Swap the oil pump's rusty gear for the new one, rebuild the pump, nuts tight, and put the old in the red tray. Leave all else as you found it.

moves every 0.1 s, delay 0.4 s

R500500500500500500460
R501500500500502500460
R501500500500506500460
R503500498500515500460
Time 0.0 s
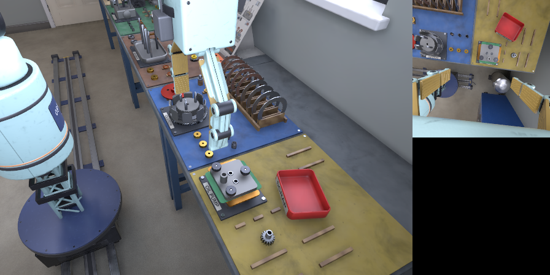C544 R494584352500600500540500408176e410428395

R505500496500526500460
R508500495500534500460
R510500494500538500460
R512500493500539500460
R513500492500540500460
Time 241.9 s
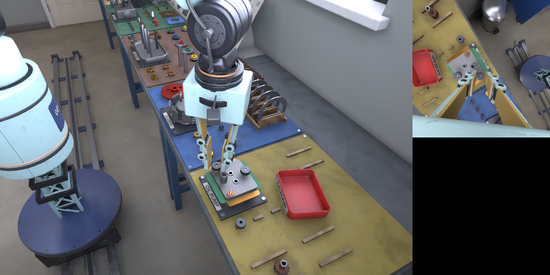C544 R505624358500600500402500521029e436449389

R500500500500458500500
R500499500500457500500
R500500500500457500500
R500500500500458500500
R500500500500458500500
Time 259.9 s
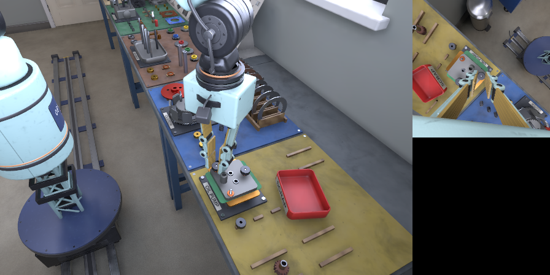C544 R505625358500600500413500549027e436449389

R500500500500458500500
R500500500500458500500
R500500500500457500500
R500500500500457500500
R500501500500458500500
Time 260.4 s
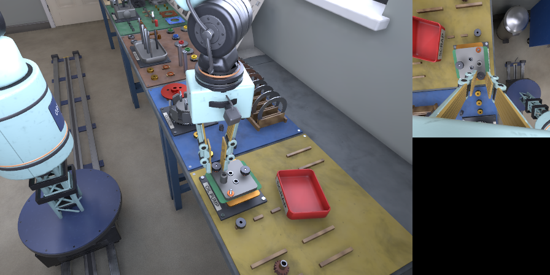C544 R505625358500600500403501475029e436449389

R500500500499458500500
R500500500499458500500
R500500500500463500492
R500500500500491500500
R500500499500523500500
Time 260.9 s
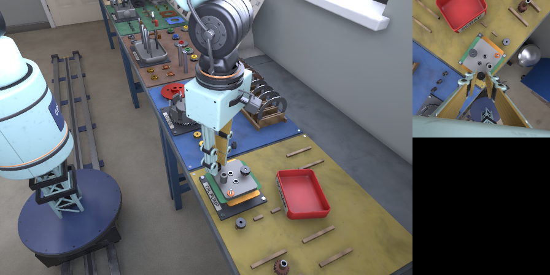C544 R505625358500600501447501415029e436449388

R500500499500540500500
R500500499500543500494
R500500499500543500500
R500500499500544500500
R500500499500543500500
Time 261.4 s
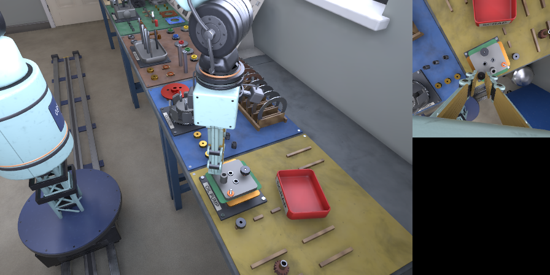C544 R505625358500600500476500403024e436449389

R500500499500543500500
R500500499500543500500
R500500499500543500500
R500500499500543500500
R499500498500543500500
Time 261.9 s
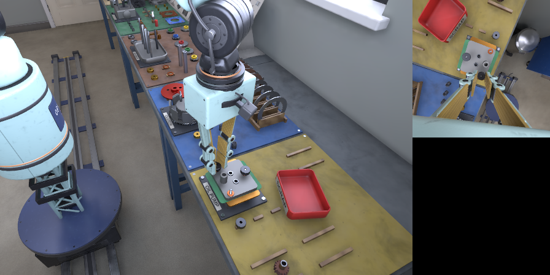C544 R505625358500600500415500447024e437449389

R499500498500543500500
R499500499500543500500
R499500499499525501510
R499500500499492501505
R499500500500467500500
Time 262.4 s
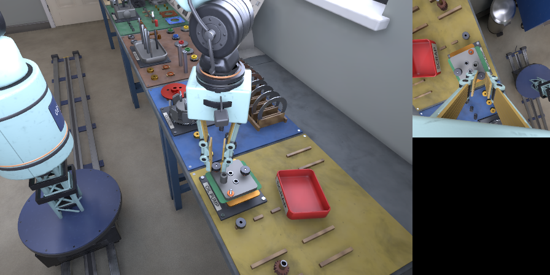C544 R505625358500600500402500520024e436449389

R499500500500458500500
R500500500500457500500
R500500501500457500500
R500500500500457500500
R500500500500457500500
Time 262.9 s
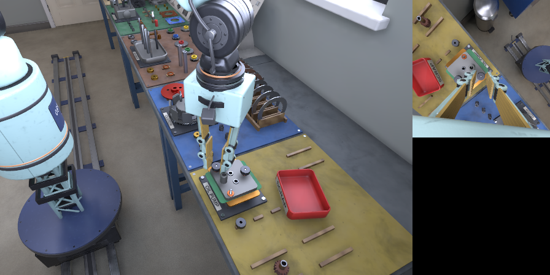C544 R505625358500600500407500536033e437449389

R500500500500458500500
R500500500500458500500
R500500500500458500500
R500500500500457500500
R500500500500457500500
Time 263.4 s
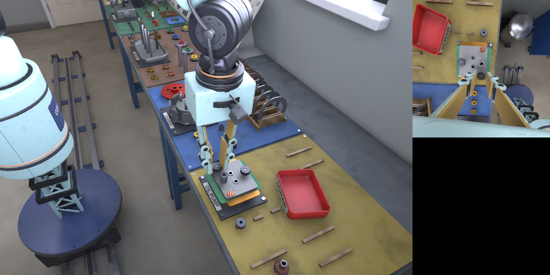C544 R505625358500600500408500460029e436449389

R500500500500458500500
R500500500500461500500
R500500500500475500500
R500500500500490500500
hold
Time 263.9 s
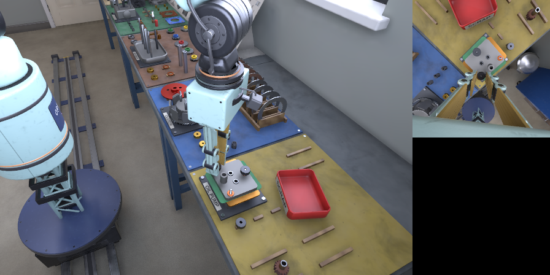C544 R505625358500600500461500408029e436449389

hold
R500500499500518500483
R500499499500534500500
R500499499500543500500
R501499500500543500500
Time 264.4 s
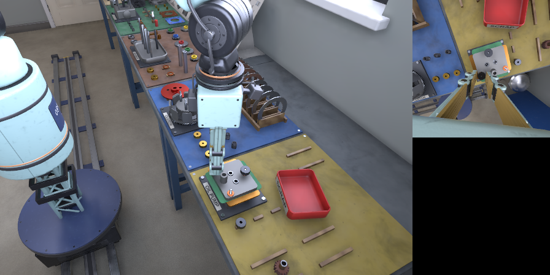C544 R505625358500600500498500400029e436449389

R501499499500543500500
R501499499500543500500
R500499499500542500500
R500499499500542500500
R500499499500543500500
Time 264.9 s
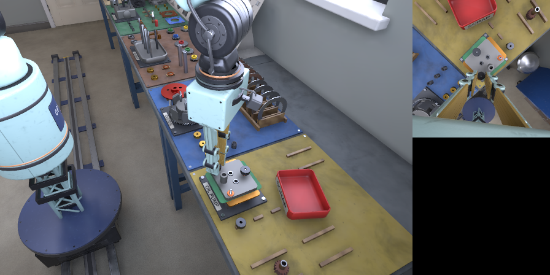C544 R505625358500600500447500415024e436449389

R500499498500543500500
R500499498500542500500
R500499498500542500500
R499499498499543500500
R499499498499543501500
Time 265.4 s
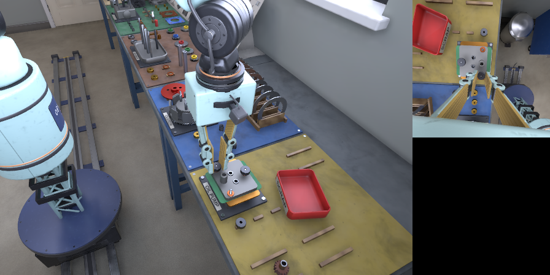C544 R505625358500600500403500476024e436449389

R499499499500524501510
R499499499500491500505
R498499499500466500500
R499499500500457500500
R500500500500456500500
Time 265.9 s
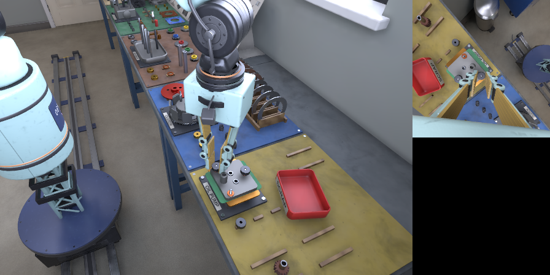C544 R505625358500600500413500550024e437449389

R500500500499457500500
R500500500499457500500
R500500501500457500500
R500500500500465501483
R500500499500495500500
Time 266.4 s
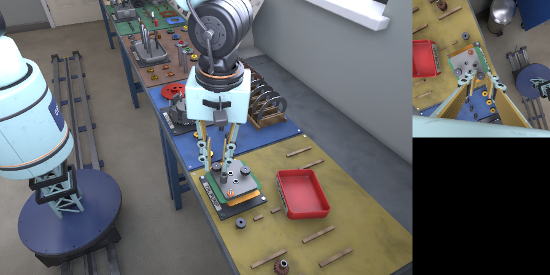C544 R505625358500600500400500505029e436449388

R500501499500525500500
R499500499500541500500
R500500499500544500500
R500500499500545500500
R499500499500544500500
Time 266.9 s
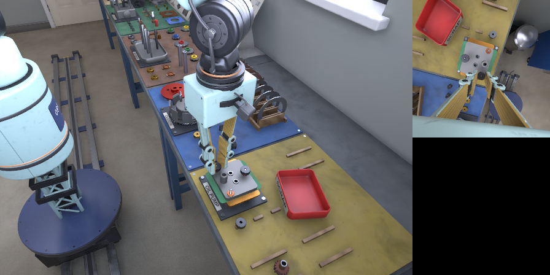C544 R505625358500600500413500450024e436449389

R499500499500544500500
R499500499500543500510
R499500499500520500505
R499500500500487500500
R499500500500464500500
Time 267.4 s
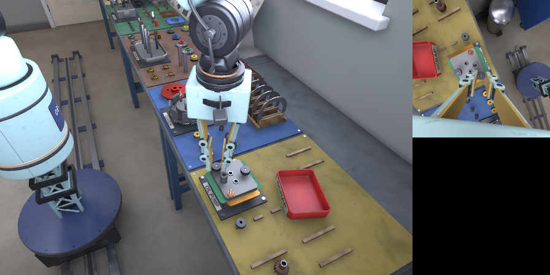C544 R505625358500600500403500523023e436449389

R500500501500458500500
R500500500500457500500
R500500500500457500500
R500500500500457500500
R500500500500457500500
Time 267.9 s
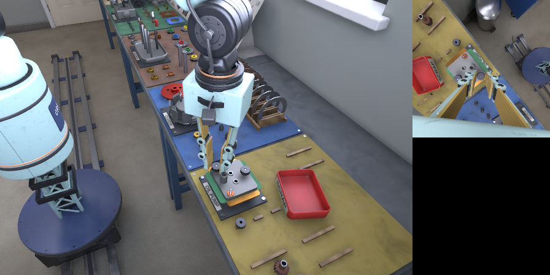C544 R505625358500600500405500532029e436449389

R500501500499457500500
R500500500499458500500
R500500500500461500483
R500500499500488500500
R500500499500520500500
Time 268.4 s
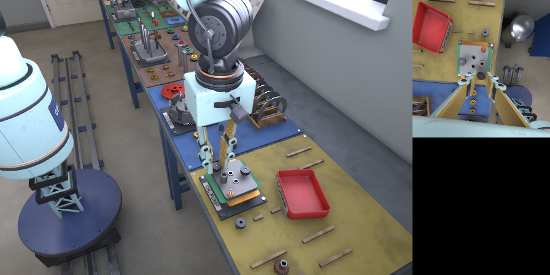C544 R505625358500600500410500457029e436449389

R500500499500539500500
R500500499500544500500
R500500499500538500500
R499500499500522500500
R499500500500509500500
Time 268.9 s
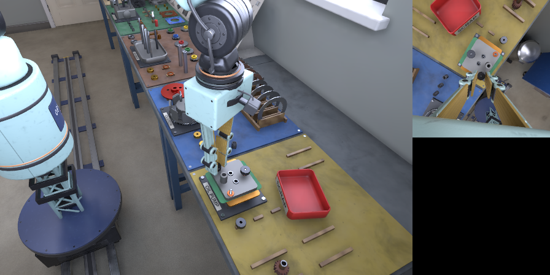C544 R505625358500600500430500429024e436449389

hold
hold
R499500500500518501500
R499500500500535501500
R499500499500544500500
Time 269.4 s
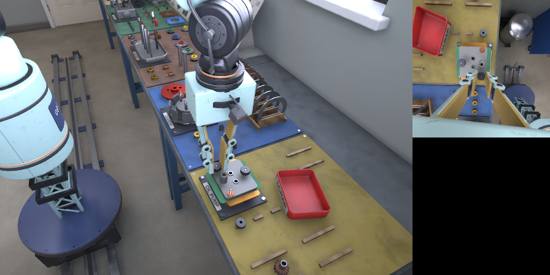C544 R505625358501600500405501470023e436449389

R499500499500544500500
R499500500500542500500
R500500500500531501500
R500500500500514500510
R500500500500503499504
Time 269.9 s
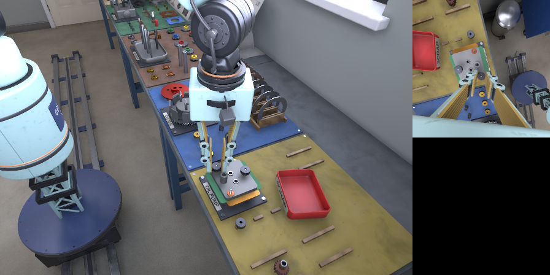C544 R505625358500600500400500508024e437449389

hold
hold
R500500500
hold
hold
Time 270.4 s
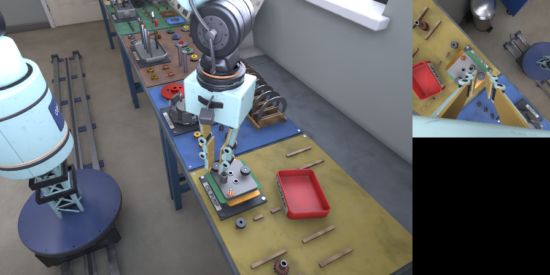C544 R505625358500600500412500548031e437449389

hold
R500493500
R500485500
R500477500
R500476499500500500507
R501483497500498501500
R503493492501493501500
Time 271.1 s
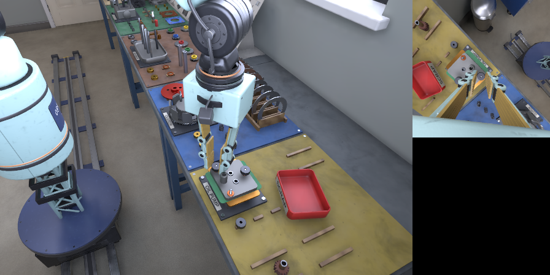C544 R505624358500600500412500548028e436449389

R510500479501483501500
R514501466500473500500
R519502457500466500500
R520503455500464500500
R519507455500464499500
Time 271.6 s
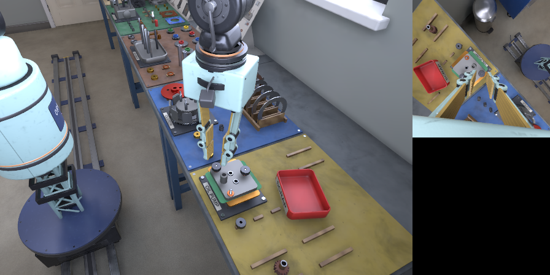C544 R505615357500600500410500544035e432445390

R518516457499465499500
R515526464498471499500
R510535477498482499500
R504534490498492498500
R501526497
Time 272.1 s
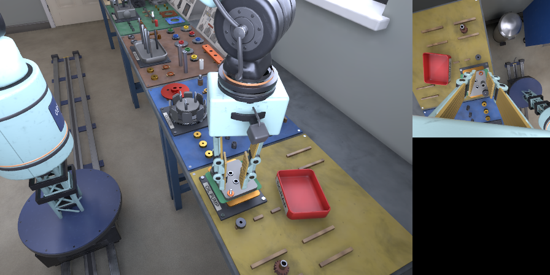C544 R514616336499600501401499488035e437454378

R500515501
R500505501499500499500
hold
hold
hold
